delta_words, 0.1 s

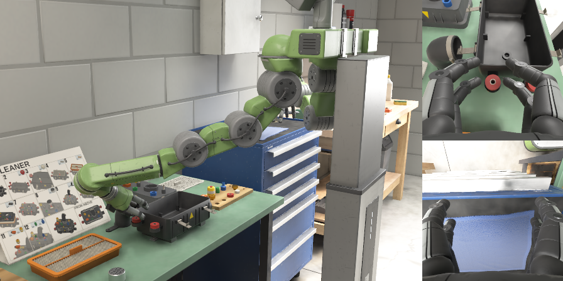R 353 419 2291, 0 100 0, -56 0 -83, 126, tips 18 -74 147, 18 74 147, -18 74 147, -18 -74 147. L -243 592 1510, 43 64 64, 83 -1 -56, 38, tips 18 27 146, 18 -27 146, -18 -27 146, -18 26 147. Base. Camera 1480, 0 23 97, 100 -1 0

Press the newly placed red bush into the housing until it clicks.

R right 1i500500500m500500500 L left 7 up 8 near 1 tipnear 10 tipleft 7 close 1t500500500i500499500m500500501r500500500 B500500500
